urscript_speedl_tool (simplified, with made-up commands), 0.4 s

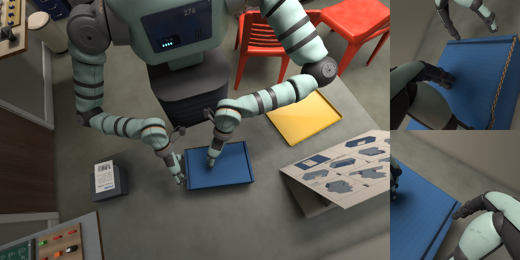R -118 708 128, 28 96 6, 11 3 -99, 74, tips 8 -5 103, 15 75 107, 3 89 105. L -3 705 182, 2 100 5, 40 -6 91, 81, tips 12 8 104, 18 -88 104, 4 -85 106. Base. Camera 803, -10 93 37, 99 11 0

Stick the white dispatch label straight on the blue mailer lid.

right: speedl(in_tool([0.000, -0.004, -0.002, 0.00, 0.00, 0.00]), a=5)
right: rq_move(0)
right: set_thumb([0.007, -0.011, -0.001])
right: set_index([0.009, 0.036, -0.008])
right: set_middle([0.000, 0.000, 0.000])
left: speedl(in_tool([0.002, 0.003, -0.002, 0.00, 0.00, 0.00]), a=5)
left: rq_move(0)
left: set_thumb([0.000, 0.000, 0.000])
left: set_index([0.000, 0.000, 0.000])
left: set_middle([-0.001, -0.003, -0.002])
set_base([0.000, 0.000, 0.000])
